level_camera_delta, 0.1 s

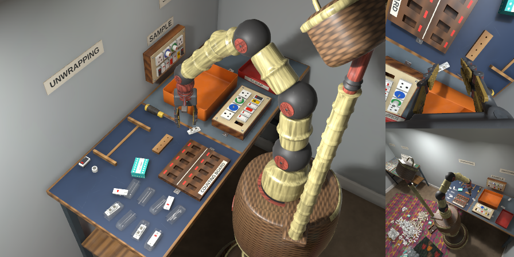R -29 1343 1235, 1 100 5, -100 1 -1, 56. Base. Camera 1474, 0 75 66, 100 0 0

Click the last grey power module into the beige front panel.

R432502477500483501500 B500500500
